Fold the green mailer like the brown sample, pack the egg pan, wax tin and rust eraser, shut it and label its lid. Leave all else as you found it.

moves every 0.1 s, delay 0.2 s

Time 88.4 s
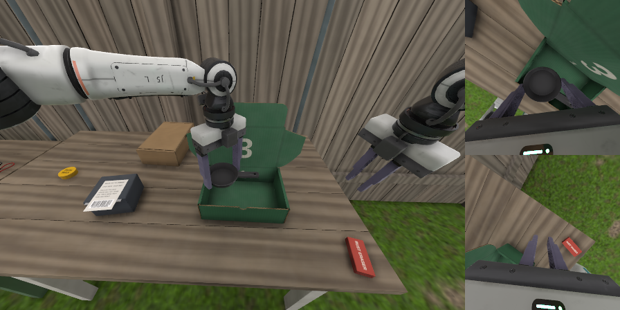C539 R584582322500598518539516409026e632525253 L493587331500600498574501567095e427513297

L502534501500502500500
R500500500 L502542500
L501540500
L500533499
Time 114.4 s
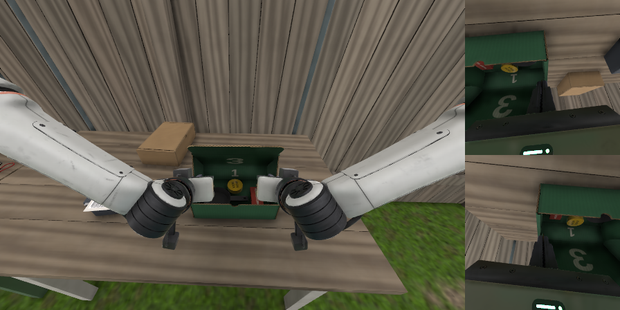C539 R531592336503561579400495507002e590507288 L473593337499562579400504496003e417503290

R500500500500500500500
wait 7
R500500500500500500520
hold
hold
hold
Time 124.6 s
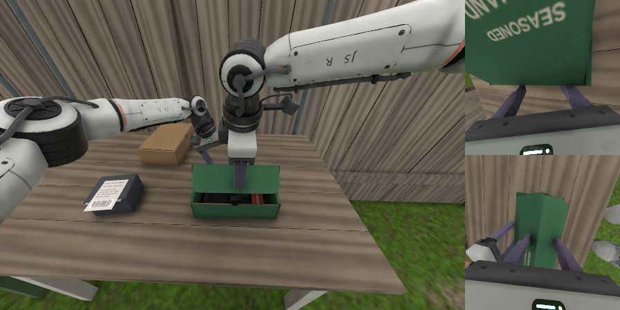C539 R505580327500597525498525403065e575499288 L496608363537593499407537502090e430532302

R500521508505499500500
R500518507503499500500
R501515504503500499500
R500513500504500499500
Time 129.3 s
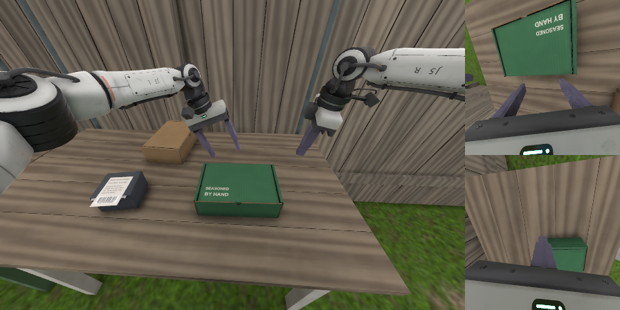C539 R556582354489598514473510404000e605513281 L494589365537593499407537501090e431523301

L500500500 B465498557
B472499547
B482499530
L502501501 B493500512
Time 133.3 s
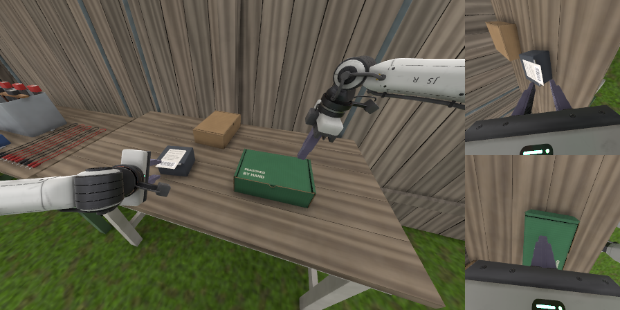C539 R559586354489598514473511404000e607515281 L436594347487559579490579439040e376541268

hold
L501505509
L502510519
L503511521
L503508518e506510508
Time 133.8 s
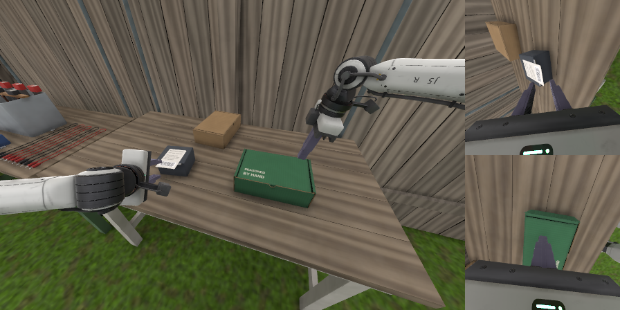C539 R559586354489598514473511404000e607515281 L436596351487559579490579439040e377542270

R500500500 L502505515
L501505512500500500460
L501502507
hold
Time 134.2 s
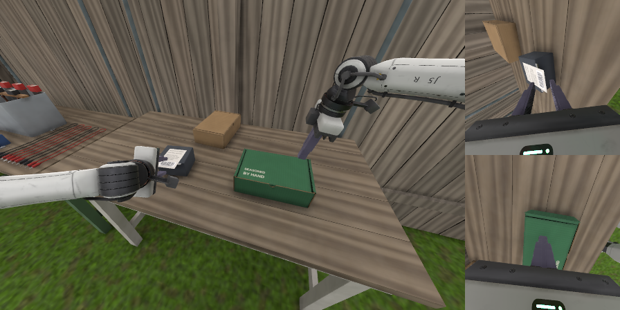C539 R559586354489598514473511404000e607515281 L437598358487560579490579439040e379544274

R500500500
L500500500
hold
hold
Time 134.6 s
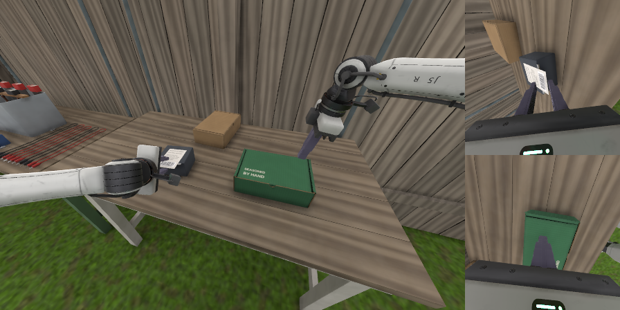C539 R559585354489598514473511404000e607515281 L438599359487559579490579439011e380544274

hold
L500505497
L499495495
L499483492
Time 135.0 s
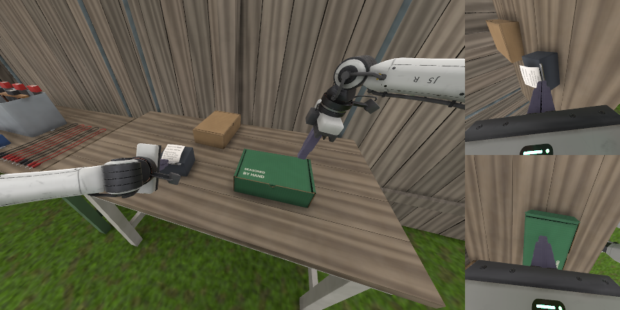C539 R559586354489598514473511404000e607515282 L438597360487558581490580441001e380544274

L498469489
Re500499500 L499464485499501500500e493483490
L509463485499506500500e493482490
L522466488500512500500e496487493
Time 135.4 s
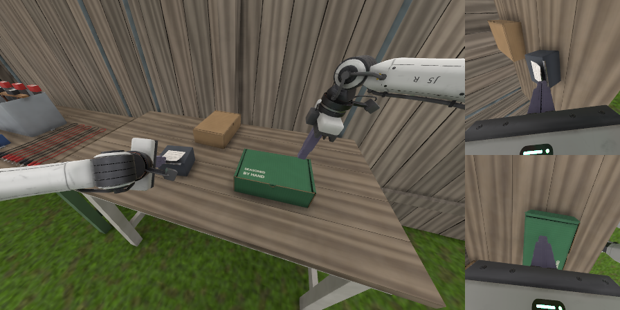C539 R559586354489598514473511404000e607515281 L437588356487559579490579439000e377540271

L541477496500520500500e499491499
L555489504500527500500e505494506
L562494507500531500500e508498510
L564495507500531500500e509497513
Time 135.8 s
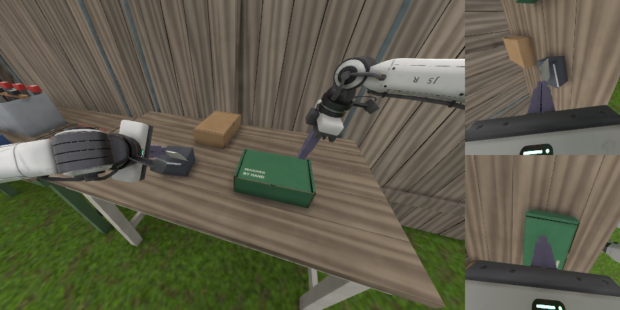C539 R559586354489598514473511404000e607515282 L453576353510560580473579444000e377535270

L564495506501531500500e512497516
L563496505501531500500e517494519
L562498505500531500500
L562499506500531499500
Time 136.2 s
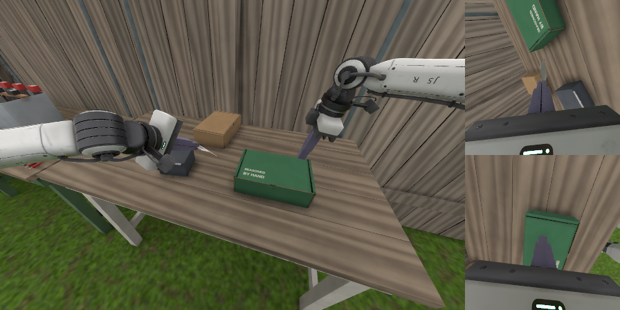C539 R559586354489598514473511404000e607515281 L481574355544560567450578463000e383533278

L561501507500530499500
L560502508500529500500
L560503507501529500500
L558504506501528499500
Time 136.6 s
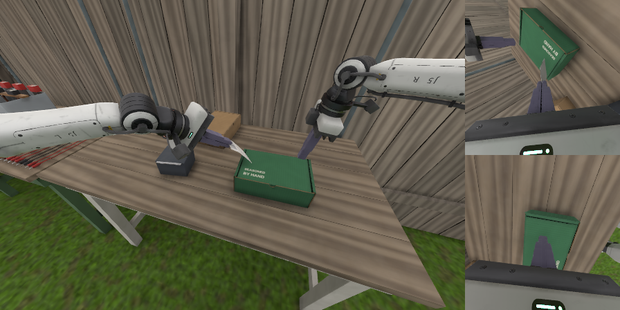C539 R559586354489598514473511404000e607515281 L507574358569560541439578487000e398534290

L553503505500526499500
L549502504500525500500
L536502502501518499500
L517502501501508499500
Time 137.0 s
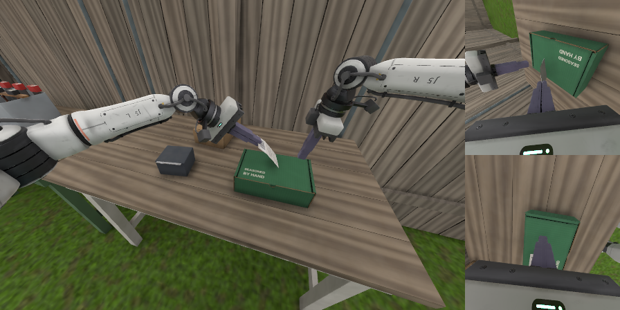C539 R559586354490598514473511404000e607515281 L530575360579560510439579512000e424543302

hold
hold
L499500501501499500500
hold
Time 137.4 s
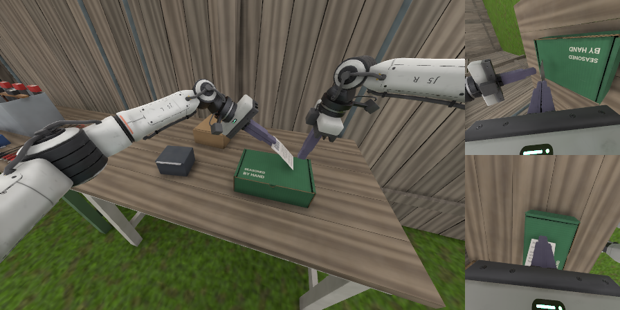C539 R559586354489598514473511404000e607515281 L535575361581559504441579517000e430544303

hold
L500509501
L500517501
L499521501
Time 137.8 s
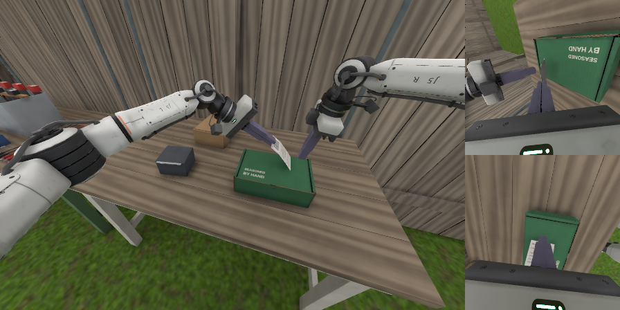C539 R559586354489598514473511404000e607515282 L535576361580559505441579517000e429545303

L497520501
L495520502
R497502501 L493519502
R485510505 L492519503
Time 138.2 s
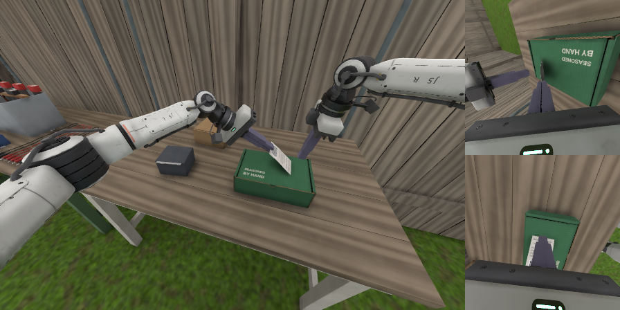C539 R559586354489598514473511404000e607515281 L534585361581559505441579517000e429550302

R473519509 L492518503
R475527508 L493518503
R485529505 L494516502
R494523502500500500500 L497509501
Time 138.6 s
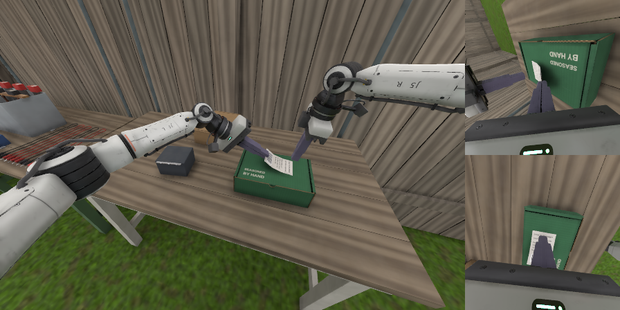C539 R551593357489598514473511404000e601517287 L531593362581559505441579517000e428554301

R498515500
R500507500
R500505500
hold
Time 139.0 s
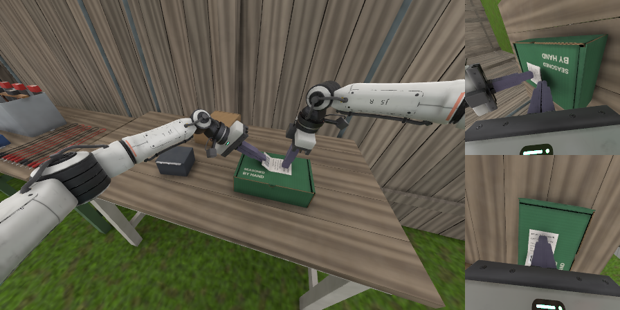C539 R549599358489598514473511404000e600520289 L530595363581559505441579517000e427555301

hold
L498499501499500501514
L498497501
hold
